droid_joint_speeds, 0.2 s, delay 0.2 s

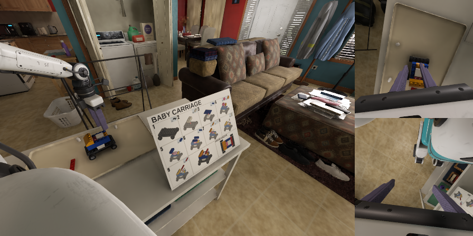R joints 114 52 -70 136 -51 104 -88, 242 -185 285, 0 0 -100, 0 100 0, 128. L joints 1 119 -34 89 -56 62 -16, 314 618 119, 0 -1 -100, 4 -100 1, 39. Torso joints 328. Base. Head 35 38. Camera 141 50 529, 65 45 -62, 57 -82 0

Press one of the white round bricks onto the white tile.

[0.00, 0.01, 0.00, 0.01, 0.00, 0.00, 0.00, 0.00, -1.38, -0.15, 1.16, -0.83, 0.15, 0.06, 0.56, 0.70, 0.002, 0.000, 0.000, 0.00, 0.00, 0.00]
